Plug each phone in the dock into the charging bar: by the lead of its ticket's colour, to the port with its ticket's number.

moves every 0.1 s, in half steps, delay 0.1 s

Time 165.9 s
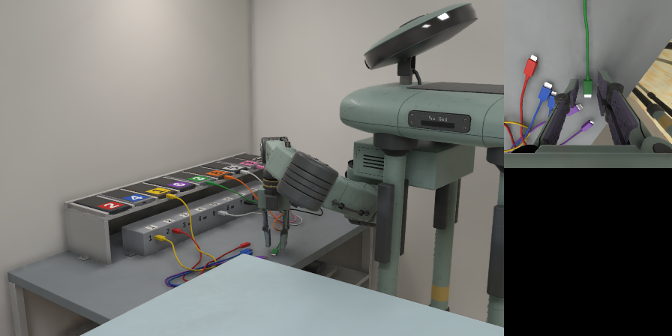C514 R515636601501600500597499477029e527571512

R500514500
R500504500
hold
R500500500500500500471
R500500500
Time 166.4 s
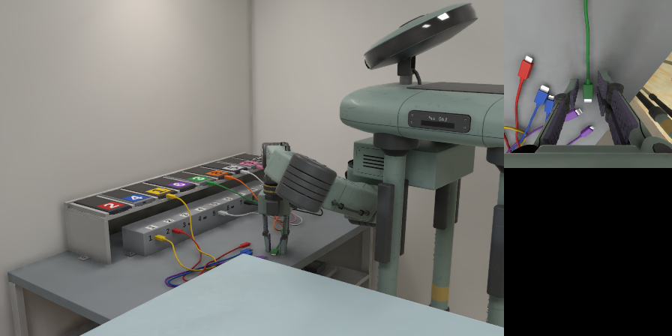C514 R515638601500600500597500478029e526571512

hold
hold
hold
hold
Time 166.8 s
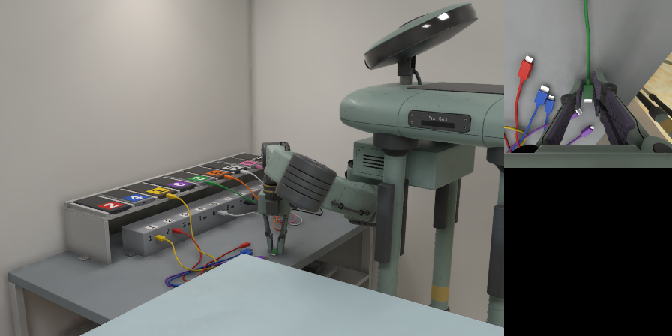C514 R515638601500600500597500478016e526571512

hold
hold
R498472500500502500500
R496446501500506500500
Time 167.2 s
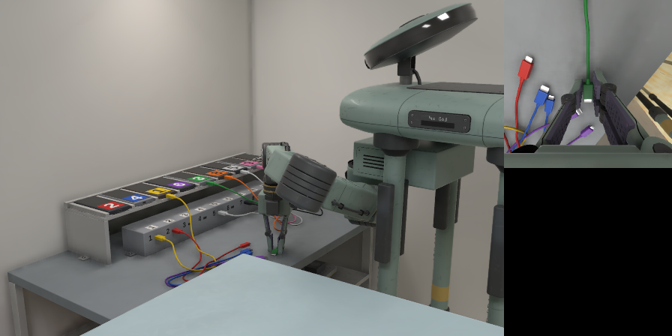C514 R515638601500600500597500477015e527570512

R493444503500520500500
R489458506500532498500
R480466508500538498500
R476470509500538500500
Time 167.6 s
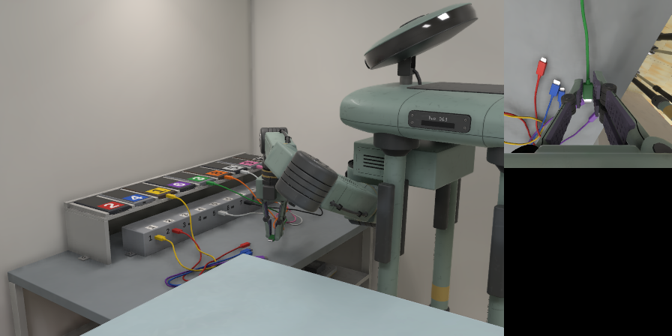C514 R513626602500600500592500461015e524572513

R471476510500536502500e475506519
R466480513498538502500e473502519
R464486515500538500500
R464488515500538500500
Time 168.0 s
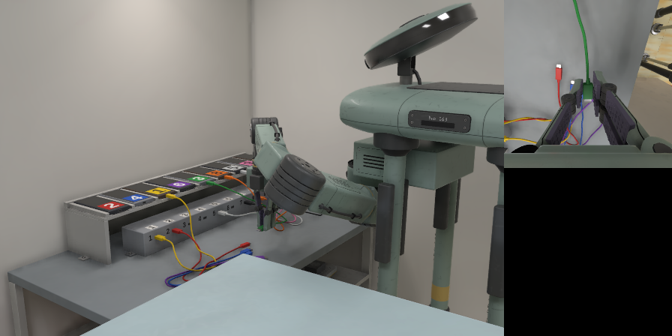C514 R506621604500600500577500436015e519574517

R465488513500538502500
R465490513500536502500
R464490515500538500500
R462490514500538500500
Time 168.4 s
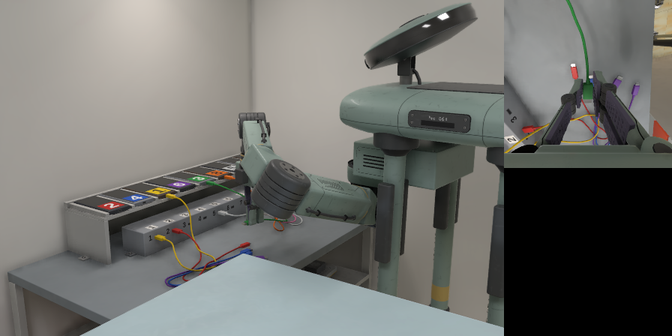C514 R499619607500600500559500419015e514576520

R463490512500538502500e484498519
R464488515500538502500e497474516
R464488515500538502500e494480517
R462488514500536502500
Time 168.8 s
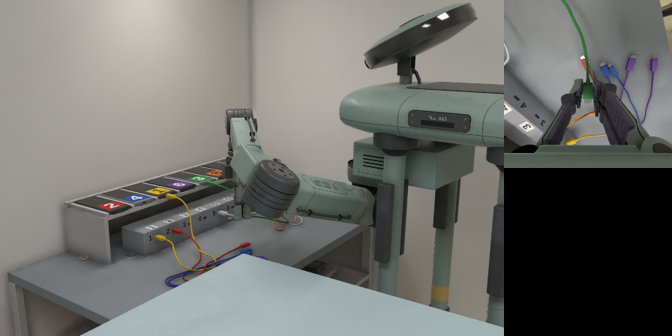C514 R490616611500600500530500404015e509575525

R462490514500538500500
R465490513500538500500e479510520
R465490513502538502500e495484515
R464488515502538502500e496478518
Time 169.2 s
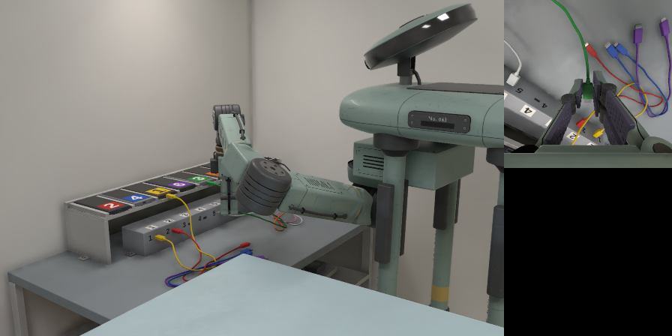C514 R483614613500600500505500400015e505577529

R464490515500536502500e487496522
R462494514500536500500e481508522
R463500512500538500500
R465508513500538502500
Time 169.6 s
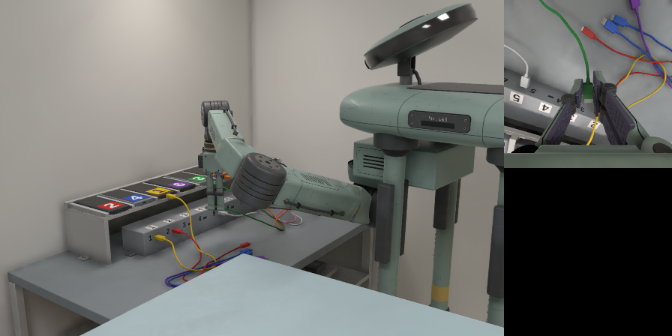C514 R474612617499600501472500404015e502576535

R473522511500536502500e496498509
R482532508500536502500e502494502
R489542504502532502500e497514497
R491554506502526500500e490532498
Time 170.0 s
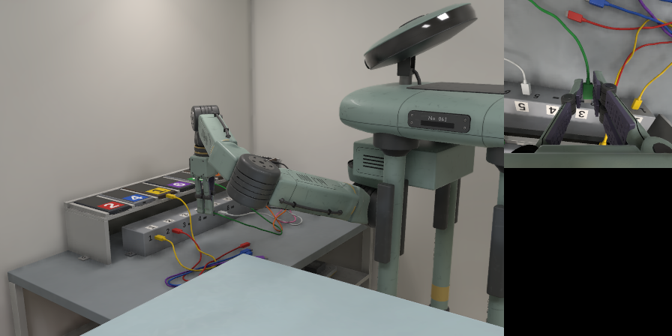C514 R468617619499600500450499414015e501577537

R481554514500516500500e486528509
R473540521
R480522516
hold
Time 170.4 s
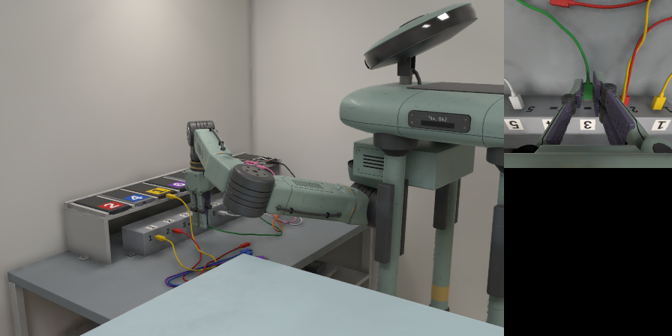C514 R464628622499600500439500421015e497583539

hold
hold
R495500505
R488500510
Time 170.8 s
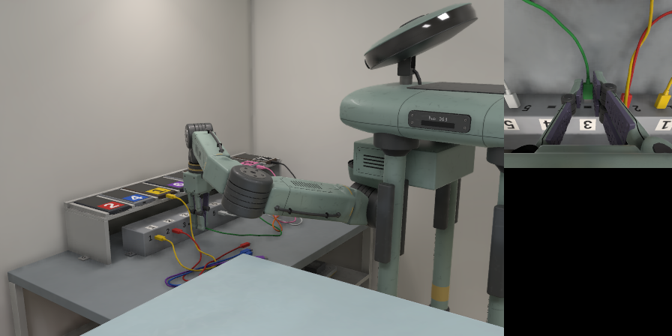C514 R464628622498600501439500421015e497583539

R488500510
R488500508
R488500508
R488500510
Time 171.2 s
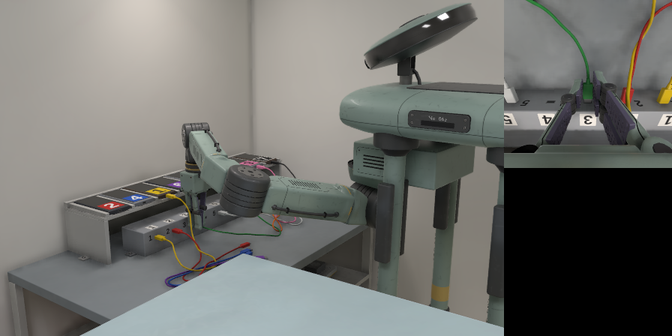C514 R461628624499600501439500421015e496583542

R485500511
R483500513
R488500510
hold
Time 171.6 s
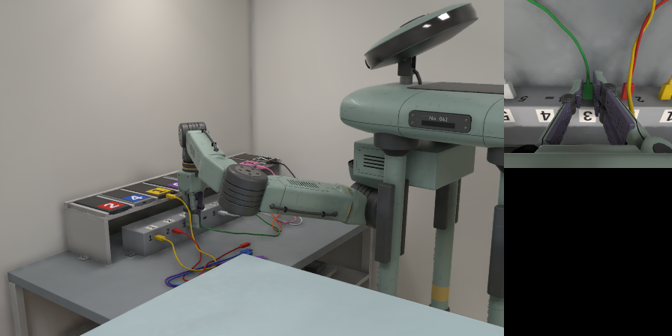C514 R460628625500600499439500420015e495583544

R495500503
R500500498
R502500498
hold
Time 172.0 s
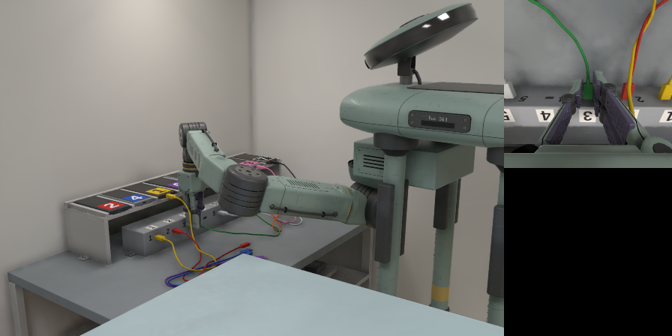C514 R460628625499600501439500421015e495583543

hold
R502500500500500500510
hold
hold
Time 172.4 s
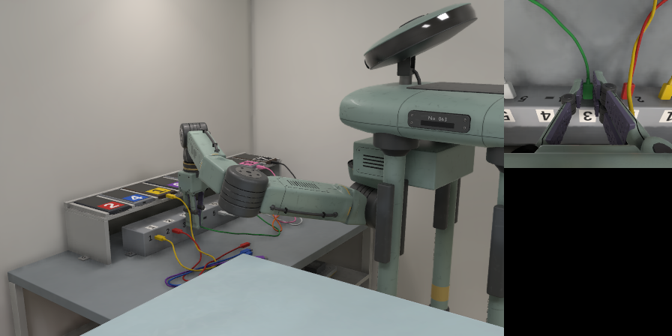C514 R460628625498600501439500421016e495583543

hold
hold
hold
Re507480497
Re515454497
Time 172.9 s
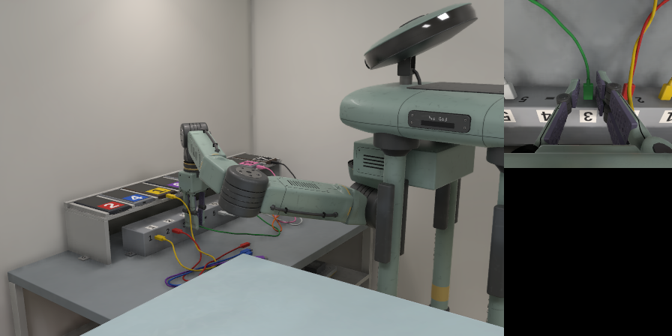C514 R460628625498600501439500421025e496582543

Re520440500
Re522440503
Re523440507
Re525440509
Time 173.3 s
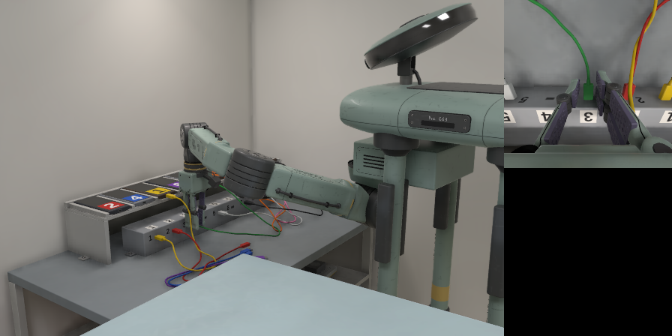C514 R460628625498600501439499421025e499572543

Re517460506
R500498500
hold
hold
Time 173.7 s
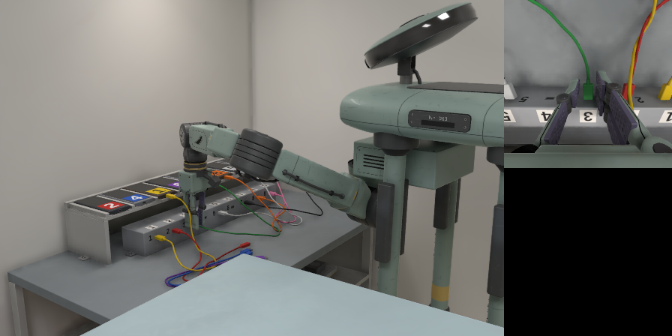C514 R460628625498600501439499421025e502564545

R509474494e501512488
R517446487500502500500e498524479
R515428487500506500500e495524487
R508424491500512498500e488524497
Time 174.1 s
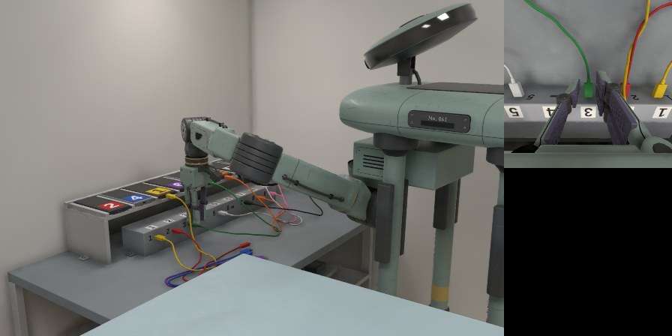C514 R462620624498600501438500421025e502567541

R510440492500522498500e492516500
R514464491498530500500
R521484486498536500500
R528498482498538500500
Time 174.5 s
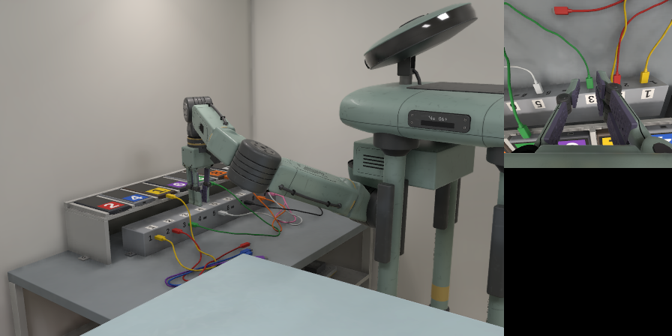C514 R464610622499600501427500431025e501569541

R529506480500538500500e510512473
R528512482500536500500e514504474
R528516484498534498500e513504476
R528518482498536498500e509512477
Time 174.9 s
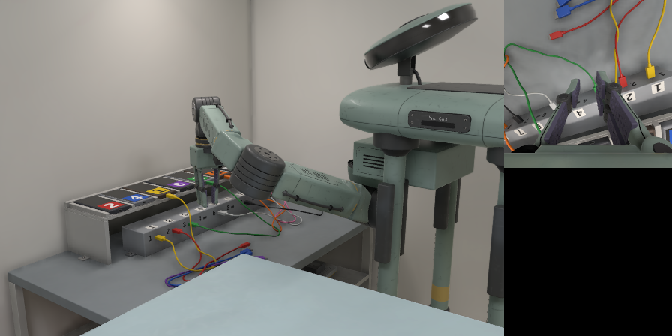C514 R471610618499600501411499454025e503571536

R528518482500538500500e507520477
R526518483500536500500
R526516483500534500500
R526516483498536500500e507520479
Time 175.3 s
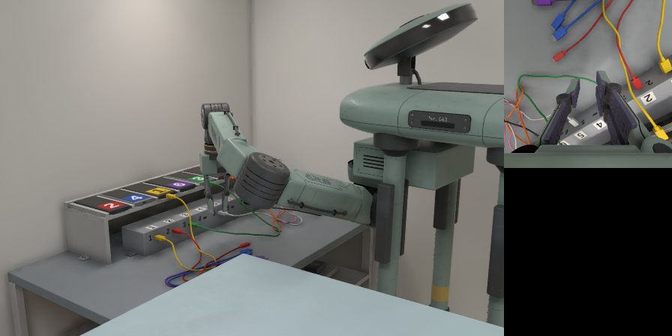C514 R477614614499600501402499480025e505575530

R526518483498536500500e515504479
R527518481500536498500e523490476
R528516482500536498500e517504477
R528516482498536500500e509520479
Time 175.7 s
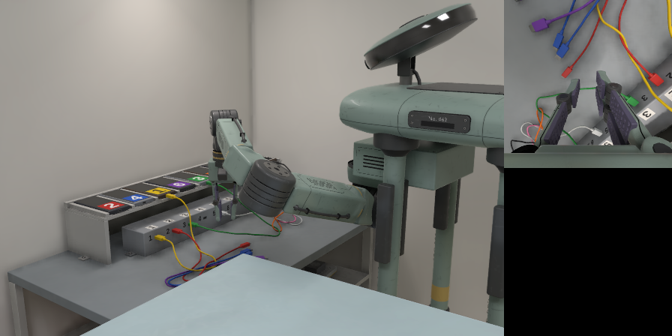C514 R483618610500600501400500508025e509577525

R526518483498536500500e508520481
R526518483500536500500e517508479
R526518483500536500500e523496476
R527518481500534500500e521502480
